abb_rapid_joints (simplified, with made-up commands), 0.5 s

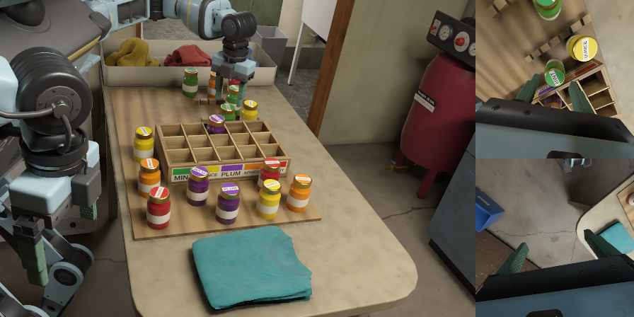R joints 17 123 31 124 124 -84 45, 379 -324 1040, 0 0 -100, 0 100 0, 110. L joints 120 82 -86 112 91 -93 -75, 430 448 893, 0 0 -100, 96 -27 0, 58. Torso joints 352. Base. Camera 625 -697 1470, -10 83 -55, 97 21 13
T_ROB_R: MoveAbsJ [17.2,122.7,31.3,124.0,124.2,-83.6,45.0], v10, fine, tool0;
T_ROB_R: g_MoveTo 110.0;
T_ROB_L: MoveAbsJ [120.4,81.9,-86.3,112.1,91.2,-92.9,-75.4], v10, fine, tool0;
T_ROB_L: g_MoveTo 58.2;
Set_torso [352.2];
Set_base [0.0,0.0,0.0];

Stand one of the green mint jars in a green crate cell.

T_ROB_L: MoveAbsJ [117.1,81.9,-87.6,112.1,89.0,-88.8,-75.4], v60, fine, tool0;
Set_base [-0.1,0.0,0.0];
